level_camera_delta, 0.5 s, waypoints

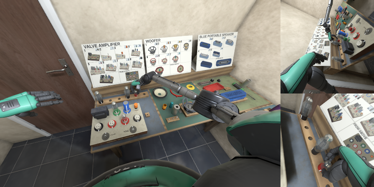R -31 544 517, 0 100 0, -81 0 58, 25, tips 16 29 123, 23 69 125, 6 69 124, -10 41 65, -21 39 59. L -426 364 246, -6 85 52, -83 24 -50, 96, tips 15 12 123, 21 -106 124, 4 -106 125, -13 -107 122, -28 -104 102. Base. Head -14 46. Camera 604, 0 73 68, 100 -1 0

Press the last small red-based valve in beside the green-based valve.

R500499500500500500505t499497502i501500501m500501501r500499500l500500501 L500500500 B500500500 E500499
